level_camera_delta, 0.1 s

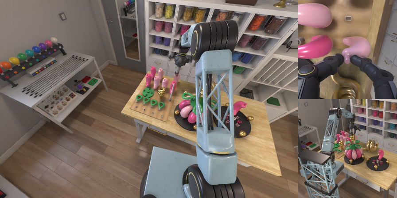R 258 659 803, 1 100 2, 38 -2 92, 12, tips 0 -19 176, 30 124 157, 0 16 178, -30 125 157. Base. Camera 849, 0 79 61, 100 0 0

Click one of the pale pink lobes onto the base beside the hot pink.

R500500500500500500488t500504500i500500500m500495499r500500500 B500500500
